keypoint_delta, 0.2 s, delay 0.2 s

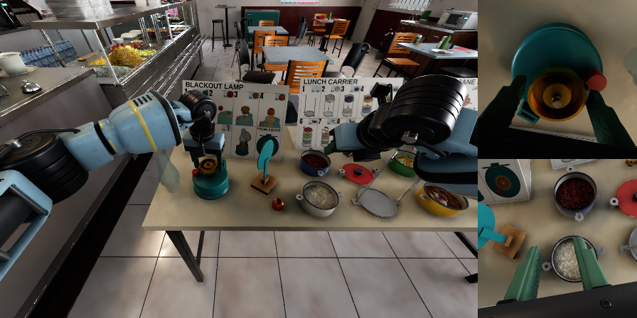R 247 291 339, 0 82 57, 100 -1 1, 37. L -101 421 414, 0 100 1, -98 0 18, 69. Base. Head 0 43. Camera 1367, 0 69 73, 100 0 0

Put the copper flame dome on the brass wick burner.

R500501500 L502474497501500500501499503 B500500500
